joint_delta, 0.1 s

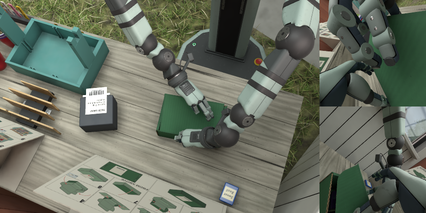R joints 108 17 34 101 -21 14 -73, 522 47 130, 22 37 -90, 47 77 43, 81, tips 20 -28 95, 18 85 105, 3 86 105, -8 33 56. L joints 94 7 36 48 0 -44 -83, 613 47 64, -3 -1 -100, -20 98 0, 70, tips 12 3 105, 19 -81 106, 6 -80 105, -8 -33 55. Torso joints 717. Base. Camera 880 149 1111, -30 -22 -93, -36 93 -10

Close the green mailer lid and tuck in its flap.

R481504497482473494479500t494502502i500500500m500500500r500500500 L500500500502499500499501t501500500i502499499m500500500r500500500 B500500500
